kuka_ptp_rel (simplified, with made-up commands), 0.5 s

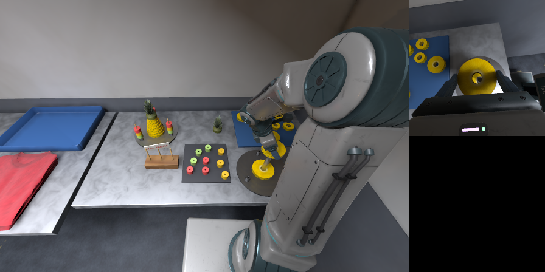R joints 14 12 17 130 -50 52 -52, 422 -114 188, 2 -56 -83, -100 -2 0, 89. Torso joints 506. Base. Camera 2 153 715, 67 3 -75, 4 -100 0

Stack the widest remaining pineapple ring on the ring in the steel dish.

PTP_REL {A1 -0.80, A2 2.20, A3 -0.42, A4 1.14, A5 -2.05, A6 -1.03, A7 4.02}
GRIP(80.0)
